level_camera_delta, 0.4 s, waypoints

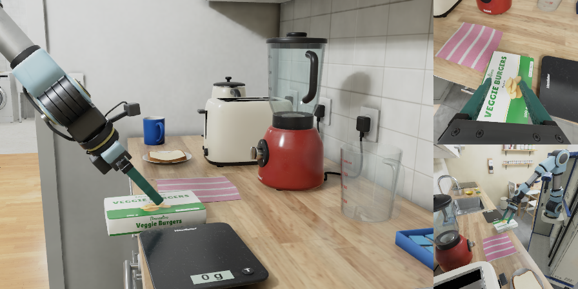R -131 278 830, 54 78 33, 44 7 -89, 64. Camera 338, 0 21 98, 100 -1 0

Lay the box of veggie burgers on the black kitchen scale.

R481476481530507507503
